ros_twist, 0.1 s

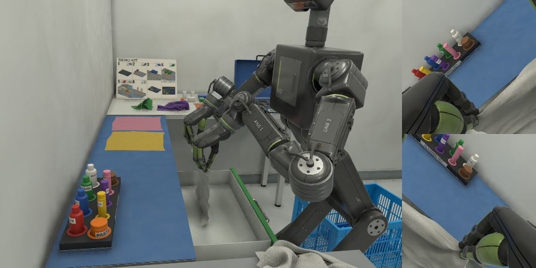R 394 -59 916, -1 0 -100, 99 12 -1, 0, tips 13 40 126, 22 50 125, 4 51 127, -13 47 122, -28 48 109. L 392 129 913, 1 1 -100, -99 12 -1, 0, tips 14 -39 125, 21 -48 125, 4 -48 126, -13 -47 122, -28 -49 109. Base. Camera 577 1028 1321, -18 -93 -32, -98 17 5

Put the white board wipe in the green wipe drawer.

right_twist: {linear: {x: -0.043, y: 0.003, z: -0.039}, angular: {x: 0.00, y: 0.00, z: 0.00}}
right_gripper: {position: 0.000}
right_thumb: {thumb_x: 0.000, thumb_y: 0.000, thumb_z: 0.000}
right_index: {index_x: 0.000, index_y: 0.000, index_z: 0.000}
right_middle: {middle_x: 0.000, middle_y: 0.000, middle_z: 0.000}
right_ring: {ring_x: 0.000, ring_y: 0.000, ring_z: 0.000}
right_little: {little_x: 0.000, little_y: 0.000, little_z: 0.000}
left_twist: {linear: {x: -0.041, y: -0.003, z: -0.036}, angular: {x: 0.00, y: 0.00, z: 0.00}}
left_gripper: {position: 0.000}
left_thumb: {thumb_x: 0.000, thumb_y: 0.000, thumb_z: 0.000}
left_index: {index_x: 0.000, index_y: 0.000, index_z: 0.000}
left_middle: {middle_x: 0.000, middle_y: 0.000, middle_z: 0.000}
left_ring: {ring_x: 0.000, ring_y: 0.000, ring_z: 0.000}
left_little: {little_x: 0.000, little_y: 0.000, little_z: 0.000}
cmd_vel: {linear: {x: 0.000, y: 0.000}, angular: {z: 0.00}}
